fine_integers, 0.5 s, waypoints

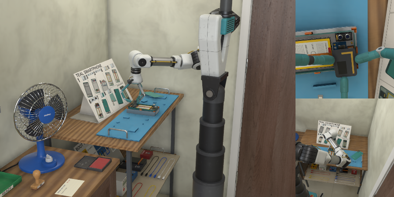R 542 -205 36, 5 -2 -100, 89 -46 5, 41, tips 0 -27 167, 24 13 168, -24 13 167. Base. Camera -507 1681 809, 43 -84 -32, -89 -46 1
54233,-20520,3601,26529,16115,470,4139,0,-2666,16651,2406,1325,16765,-2393,1286,16723,0,0,0

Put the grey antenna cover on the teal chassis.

53903,-19616,3166,26697,15877,513,2656,0,-2451,16581,1838,1050,16562,-1890,1128,16533,4,-4,2
